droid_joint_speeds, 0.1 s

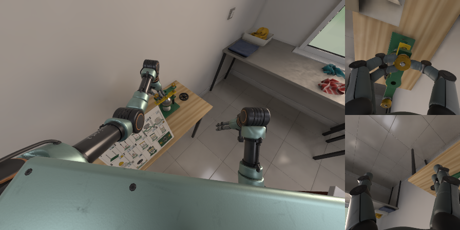R joints 0 7 127 1 -110 -89, 437 -285 263, 27 -11 -96, 1 99 -11, 126, tips 0 -75 146, 12 74 147, -12 74 147. L joints 47 -6 52 -4 -99 -111, 640 180 230, 0 -1 -100, 41 91 -1, 20, tips 0 22 129, 12 -17 131, -12 -14 130. Torso joints 895. Base. Camera 124 7 842, 53 6 -85, 12 -99 0

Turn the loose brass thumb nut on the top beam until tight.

[0.00, 0.00, 0.01, 0.00, 0.00, 0.00, 0.00, 0.000, 0.000, 0.000, 0.000, 0.000, 0.000, 0.000, 0.000, 0.000, -0.01, 0.00, 0.05, 0.00, -0.03, 0.61, 0.96, 0.000, 0.070, 0.030, 0.000, -0.080, 0.040, 0.000, -0.050, 0.020, 0.000, 0.000, 0.000, 0.00]
